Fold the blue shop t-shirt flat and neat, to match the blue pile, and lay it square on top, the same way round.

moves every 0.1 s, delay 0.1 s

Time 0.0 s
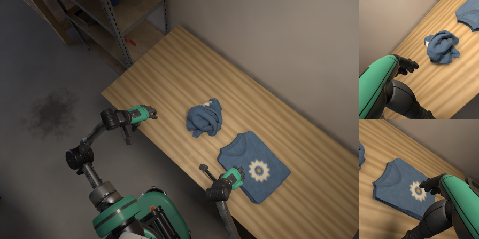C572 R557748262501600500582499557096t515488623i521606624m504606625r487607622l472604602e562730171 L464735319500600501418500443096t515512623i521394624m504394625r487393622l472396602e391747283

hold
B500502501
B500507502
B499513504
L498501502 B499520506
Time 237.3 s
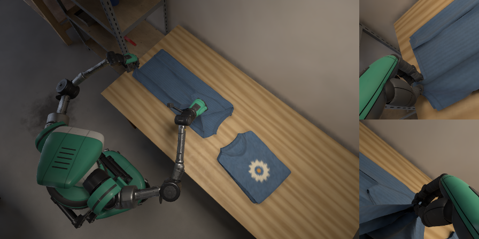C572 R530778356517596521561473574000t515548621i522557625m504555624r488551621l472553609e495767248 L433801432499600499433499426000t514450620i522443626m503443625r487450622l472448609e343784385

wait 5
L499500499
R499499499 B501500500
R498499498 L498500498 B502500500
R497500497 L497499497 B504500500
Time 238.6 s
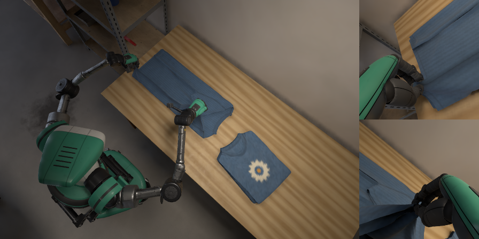C572 R530779356517596521561473574000t515548621i522557625m504555624r488551621l472553609e496767247 L433802432499600500433499426000t514450620i522443626m503443625r487450622l472448609e342784387

R493500492 L492500492 B511500500
R492499491 L492500491 B513501500
R491500490 L491500490 B514501500
R490499490 L490500489 B515500499
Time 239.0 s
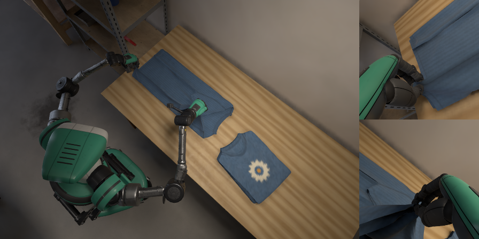C572 R530778356517596521561473574000t515548621i522557625m504555624r488551621l472553609e500768247 L433802432500600500433500426000t514450620i522443626m503443625r487450622l472448609e341785390

R489500489 L489500489 B515500499
R489500487 L490499487 B516500500
R489500487e500499487 L489499487 B517500500
R488499488e499496486 L488499487 B518500500
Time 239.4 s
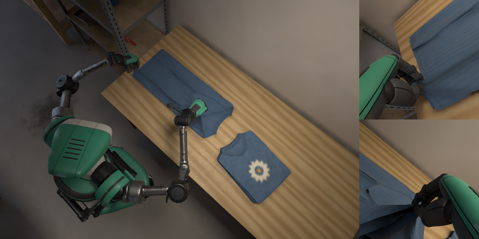C572 R530779356517596521561473574000t515548621i522557625m504555624r488551621l472553609e504769247 L433802432499600500433500426000t514450620i522443626m503443625r487450622l472448609e340785394

R489500488e499498487 L488500487499500501500 B518501500
R488498487 L488498487 B517501500
R488500487 L488501487 B517500500
R488499486 L488499487 B517500500
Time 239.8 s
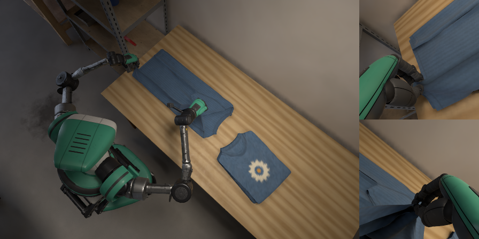C572 R530779356517596521561473574000t515548621i522557625m504555624r488551621l472553609e508768247 L433802432499600499433499426000t514450620i522443626m503443625r487450622l472448609e339785399

R489500487 L489499487 B518500500
R489500488 L489500488 B517501499
R489499489 L489499489 B516500500
R490499489 L490499488 B515500500
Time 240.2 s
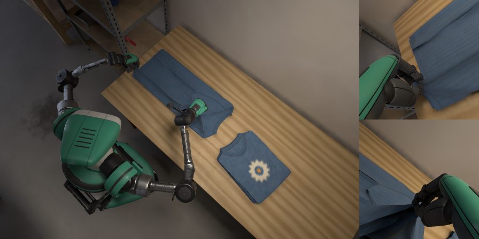C572 R530779356517596521561473574000t515548621i522557625m504555624r488551621l472553609e513769247 L433802433499600500433499426000t514450620i522443626m503443625r487450622l472448609e338785403

R490499489 L490499488 B514500500
R492500489 L492500490 B513501499
R492500491 L492500492 B512501500
R492499492 L492499492 B512500500
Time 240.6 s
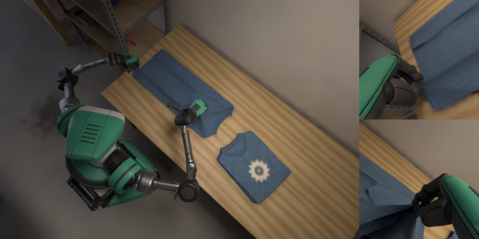C572 R530779356517596521561473574000t515548621i522557625m504555624r488551621l472553609e516769248 L433802432499600500433499426000t514450620i522443626m503443625r487450622l472448609e337784406

R493499493 L493499493 B510500500
R495499493 L495499493 B508500500
R496499495 L496499494 B506500500
R495499496 L495499496 B505500500
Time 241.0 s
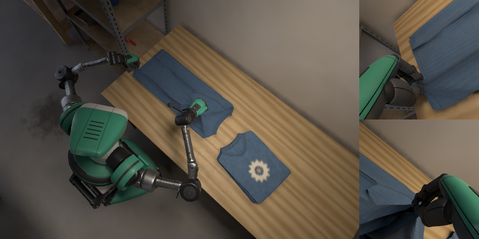C572 R530779356517596521561473574000t515548621i522557625m504555624r488551621l472553609e518769248 L434802433499600499432499426000t514450620i522443626m503443625r487450622l472448609e337783408

B504500500
R499500499 L499500499
hold
R499499499
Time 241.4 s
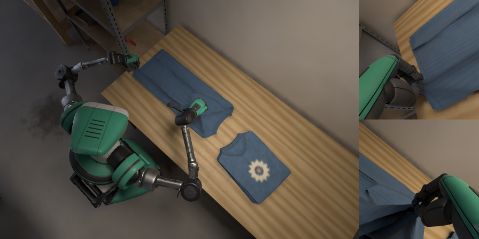C572 R531779357517596521561473574000t515548621i522557625m504555624r488551621l472553609e519769249 L434802433499600499433499426000t514450620i522443626m503443625r487450622l472448609e337783408

hold
hold
hold
hold
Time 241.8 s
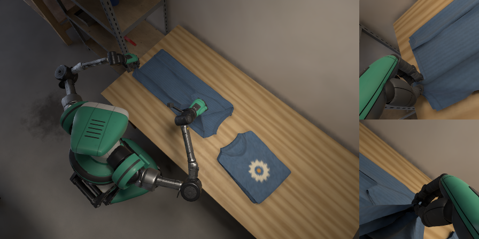C572 R530778356517596521561473574000t515548621i522557625m504555624r488551621l472553609e519769248 L434802433499600499433499426000t514450620i522443626m503443625r487450622l472448609e337783408

R502501502 L501500501
R505502505499500501500 L502500502499500501500
R508505510 L503501504
R511507513498500502500 L504502505499500501500
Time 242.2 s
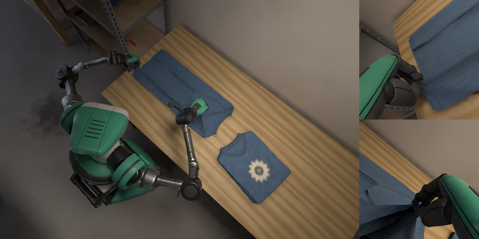C572 R532779358516597520562474574000t515548621i522557625m504555624r488551621l472553609e519769249 L434802433498600498432498426000t514450620i522443626m503443625r487450622l472448609e338783409

R513510515497500502500 L504503506498500501500
R514511516497500502500 L505504507498500502500
R514513516497500502500 L505504507498500502500
R514514515497500502500 L505504507498499502500
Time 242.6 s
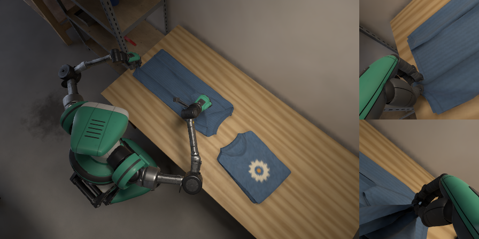C572 R537784364513598516562479576000t515548621i522557625m504555624r488551621l472553609e520770256 L436803436496600496432494426000t514450620i522443626m503443625r487450622l472448609e341784410

R513515515497500502500 L505504506498499502500
R513515515497500503500 L505505505498500502500
R513516514496500504500 L505505505498500502500
R513517514495500504500 L505506505498500502500
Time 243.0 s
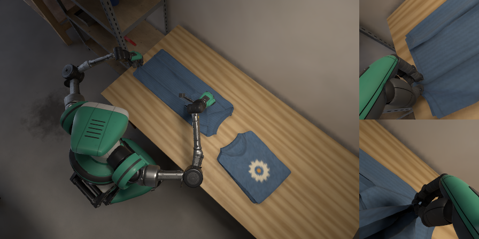C572 R542790370509599511563486577000t515549621i522557625m504555624r488551621l472553609e521771263 L438805438493599493433490426000t514450620i522443626m503443625r487450622l472448609e345786411

R512518513495500504500e500499519 L505506505498500502500
R511519513495500504500 L504507505497500502500
R511519512495500504500 L504507504497500503500
R510521511494500505500 L503507504497500503500
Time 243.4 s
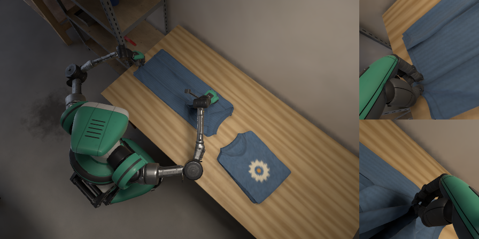C572 R547798375503600503563496577000t515549621i522557625m504555624r488551621l472553609e521772271 L440808440490599489433485427000t514450620i522443626m503443625r487450622l472448609e349787412

R509521510494500505500 L503507504498500503500
R508522509494500505500 L503507503498500502500
R507520508495500504500 L502507503497500502500
R506518506495500504500 L502507502497500502500
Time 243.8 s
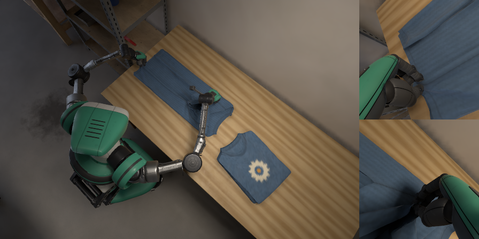C572 R551807379495600494563508577000t515549621i522557625m504555624r488551621l472553609e520773280 L441811442486598485434480428000t514450620i522443626m503443625r487450622l472448609e353788413

R504513504496500503500 L501505502498500502500
R503509503 L501503501
R501504501499500500500
hold
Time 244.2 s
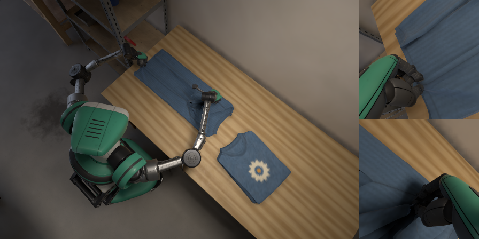C572 R552812381491599490562513577000t515549621i522557625m504555624r488551621l472553609e519775286 L442813442484597482435476428000t514450620i522443626m503443625r487450622l472448609e355788413

hold
hold
R500500500
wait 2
R500500501 L500501501
R501501501 L501502502
R501502502 L502503502
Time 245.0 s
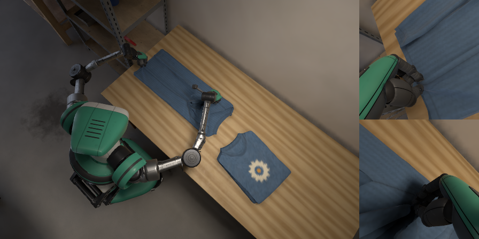C572 R552812381492599489563514577000t515549621i522557625m504555624r488551621l472553609e519775286 L442813442484597482435476428000t514450620i522443626m503443625r487450622l472448609e355788413

R501503502 L502503502
R501503502 L502503502
R501502501 L501502502
R501501500 L501501501
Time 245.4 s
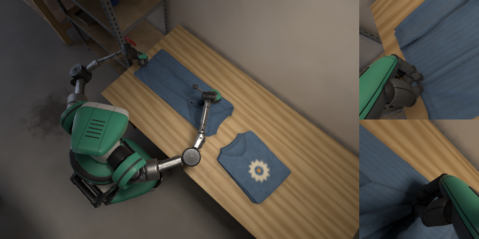C572 R553814382492599489562514577000t515549621i522557625m504555624r488551621l472553609e519776287 L443815443484597482435476428000t514450620i522443626m503443625r487450622l472448609e356789413

hold
hold
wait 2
R500499501 L500499501
R501499501t505524486i497480491m501492496r500501500l500502500 L501499501t505477486i498521490m501510495r500498500l500498500
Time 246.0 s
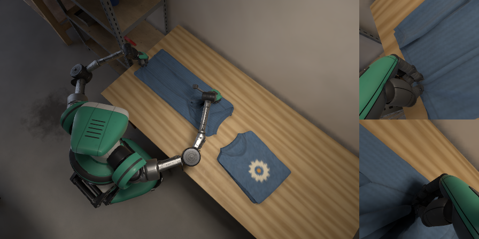C572 R553814382492599489563514577000t515549621i522557625m504555624r488551621l472553609e519776287 L443815444484597482435476428000t514450620i522443626m503443625r487450622l472448609e356789413

R502499501t502505498i498491497m500498499r500505500l500505500 L501499501t503496498i498510496m501504498r500494500l500495500
R502499501t500489503i498500500m500503501r500507500l500507500 L501499501t502512504i500501499m501499500r500492500l500494500
R501499502t499484504i497504500m500506501r500509500l500507500 L501499502t503518505i502497500m501496501r500491500l500493500
R501499502i498501500m500503501r500503500l500503500 L502499502t502518505i501499500m501498500r500496500
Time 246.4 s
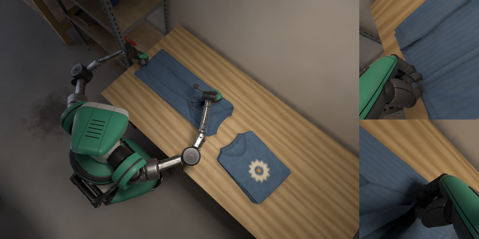C572 R554814382492599489562514577000t515543622i522557626m504557625r488557621l472559609e518776288 L443815444484597482435476428000t514455622i521442625m504442626r487443622l472442609e357789413

R501499502t500488502i499506500m500505500r500505500l500506500 Lt501514502i500495500m500495500r500495500l500493500
R501499501t500497500i500502500m500501500r500502500l500503500 L502499501t500503500i500498500m500498500r500499500l500497500
R501499501t500496500i500505500m500505500r500506500l500506500 Lt500503500i500495500m500495500r500495500l500494500
R502499501t500500499i500502500m500502500r500502500l500502500 L501499502t500499500i500498500m500498500r500498500l500498500
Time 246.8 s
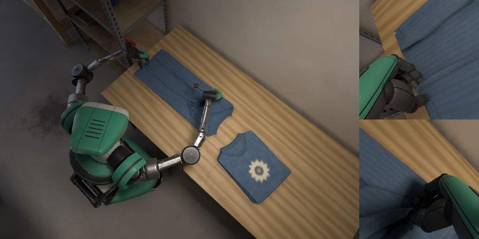C572 R554814383492599489562514577016t515531625i521562625m504562625r488562621l472564609e518776289 L444815445484597482435476428017t515470625i521438625m504438626r487438622l472436609e357789413

R502499501t500496500i500505500m500505500r500505500l500505500 L501499502t500504500i500495500m500495500r500495500l500495500
R501499501t500498500i500502500m500501500r500501500l500501500 L501499502t500501500i500498500m500499500r500498500l500499500
R501499502t500495500i500505500m500505500r500505500l500505500 L501499501t500505500i500495500m500495500r500495500l500495500
L501499501
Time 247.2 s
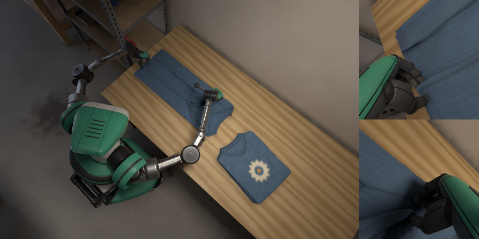C572 R555814384492599489562514577023t515528624i521566626m504566625r488566621l472568609e518775290 L445815446484597482435476428023t515472625i521434625m504434626r487434622l472432609e358789413

R501499501 L501499501
hold
hold
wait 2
R502499502 L502498502
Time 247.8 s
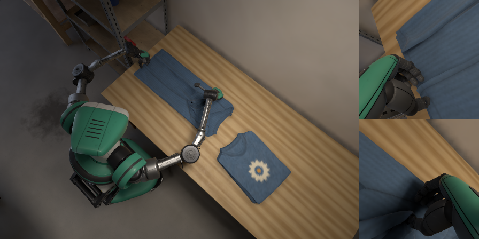C572 R555813384492599489562514577029t515525624i521569626m504569625r488570621l472572609e518775291 L445814446484597482435476428030t515476625i521431625m504430626r487430622l472428609e359789413

R505498505502500499500 L505497505501500499500
R508496510503500498500 L509495509502500498500
R510494511504501497500 L510494511503500498500
R508491510504500497500 L509491510503500497500
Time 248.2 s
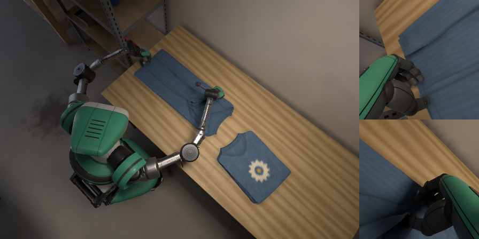C572 R558813387493599492563511577029t515525624i521569626m504569625r488570621l472572609e517775293 L448813449486598484434479428030t515476625i521431625m504430626r487430622l472428609e361789414

R505489505505498497500e501495498 L506490506504500497500
R501487502504497497500 L503488503504500496500
R499486500503496497500 L501488500504500496500
R497486499503495498500 L500488500503500497500
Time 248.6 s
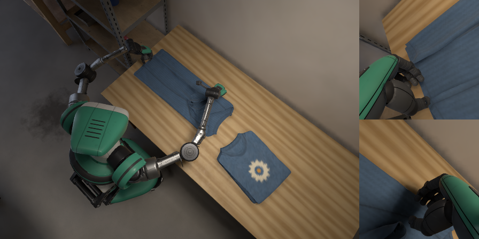C572 R560808389497600497561504579029t515525624i521569626m504569625r488570621l472572609e517774293 L450809451490599489433485427030t515476625i521431625m504430626r487430622l472428609e363788414

R495484498503494499500 L501488500503500497500
R493482496503494499500 L501487500503500497500e495495500
R491480494503495498500 L500487499504500497500e495494500
R488479491503495498500 L500486498504500497500
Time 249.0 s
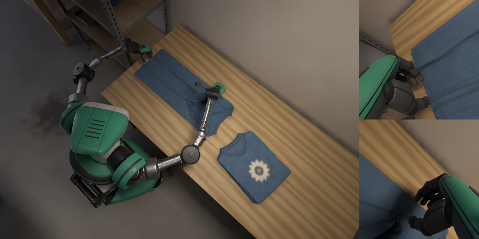C572 R557802389500600501554499584029t515525624i521569626m504569625r488570621l472572609e518773290 L451804452494600493433491426030t515476625i521431625m504430626r487430622l472428609e361786414

R485478489502495498500 L500486498503500497500
R484479487502495499500 L501487499503500497500
R484481487502496499500 L501488499
R487485489501497500500 L500490499502500498500
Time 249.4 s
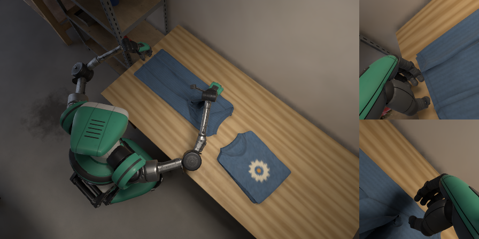C572 R552793384503600505549494587029t515525624i521569626m504569625r488570621l472572609e520771282 L451799451498600498433498426030t515476625i521431625m504430626r487430622l472428609e359785414

R489489491501497500500 L500493499
R494494495 L500497500
hold
hold
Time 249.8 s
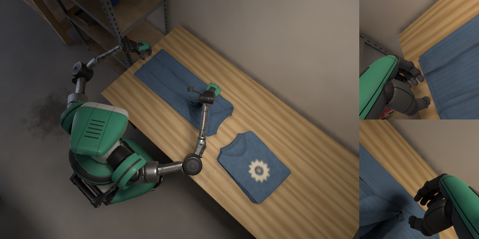C572 R548789381503600507546493589029t515525624i521569626m504569625r488570621l472572609e520770277 L451797451500600500433500426030t515476625i521431625m504430626r487430622l472428609e359784414

R499499498500503500500t500499500i500501500m500501500r500501500l500501500
R497499496500505500500t500497500i500502500m500502500r500502500l500502500
R495499493499508501500i500503500m500503500r500503500l500503500
R494500491499511501500
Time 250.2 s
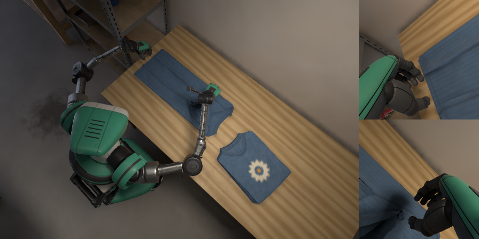C572 R547789380503600506550493586032t515523624i521571626m504571625r488571621l472573609e521770277 L451797451500600500433500426030t515476625i521431625m504430626r487430622l472428609e359784414

R493501490499514501500t500496500i500504500m500504500r500504500l500504500
R493502489499515501500t500497500i500502500m500502500r500502500l500502500e500494492
R493502489499516501500t500494500i500505500m500505500r500505500l500505500e500494495
R493502489499516501500t501498500i500502500m500502500r500502500l500502500
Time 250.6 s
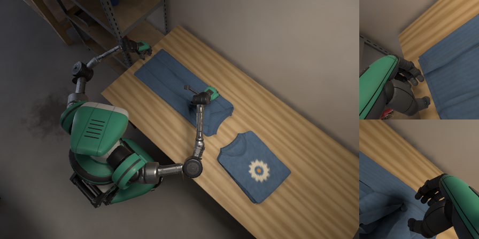C572 R545790376502600505566495575040t514520624i521574626m504574625r487575621l472577609e521769274 L451797451500600500433499426030t515476625i521431625m504430626r487430622l472428609e359784414

R493504489498516501500t501494500i500506500m500506500r500506500l500506500
R494504490498516501500t500498500i500502500m500502500r500502500l500502500
R494505491499516501500t500494500i500506500m500506500r500506500l500506500
R493505492499516501500t500498500i500501500m500501500r500502500l500501500
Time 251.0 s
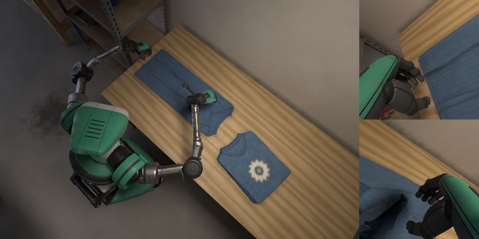C572 R542791372502600503582497558049t515515624i521579626m504579626r487580621l472582609e521768273 L451797451500600500433499426030t515476625i521431625m504430626r487430622l472428609e359784414

R494506492499516501500t500493500i500506500m500506500r500506500l500506500
R494507492498516501500t500498500i500502500m500502500r500501500l501501500
R495508493498516501500t500493500i500507500m500507500r500506500l501503500
R494508494499516501500t500498500i500502500m500502500r500502500
